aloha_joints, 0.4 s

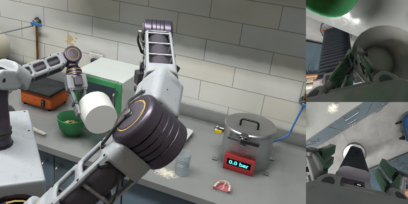R joints 139 13 -99 85 -43 97 -109, 426 64 402, 0 0 -100, 0 -100 0, 112. L joints 116 110 -102 95 126 -108 -89, 342 579 170, 3 -68 -74, 100 6 -1, 10. Torso joints 328. Camera 20 -925 929, 35 84 -42, 93 -35 8
[2.027, 1.917, -1.780, 1.652, 2.201, -1.885, -1.555, 0.09, 2.423, 0.229, -1.730, 1.488, -0.752, 1.695, -1.899, 1.00, 0.328]

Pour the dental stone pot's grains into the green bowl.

[2.042, 1.874, -1.744, 1.860, 1.978, -1.851, -1.446, 0.00, 2.423, 0.230, -1.730, 1.489, -0.752, 1.694, -1.898, 1.00, 0.328]
